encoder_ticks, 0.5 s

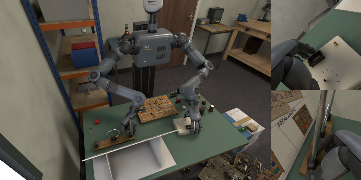R joints 22 59 -50 116 15 -95 156, 547 -311 31, 47 8 -88, 0 -100 -9, 14, tips 17 25 124, 25 67 125, 6 44 75, -13 40 67. L joints 37 42 -58 105 22 -68 61, 589 75 29, 0 0 -100, -99 15 0, 96, tips 19 17 120, 29 -109 122, 6 -107 124, -18 -107 120. Torso joints 689. Base. Camera 1051 -419 797, -74 21 -63, 28 96 -1
2301,2719,1474,3362,2222,967,3820,14,17,25,124,25,67,125,6,44,75,-13,40,67,2474,2521,1391,3248,2296,1278,2739,96,19,17,120,29,-109,122,6,-107,124,-18,-107,120,689,0,0,2048

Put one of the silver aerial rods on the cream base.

2304,2715,1475,3360,2224,961,3822,0,19,42,120,24,48,119,6,44,72,-13,40,64,2476,2529,1397,3259,2303,1268,2735,96,18,24,116,31,-118,116,6,-118,118,-19,-117,115,689,0,0,2049
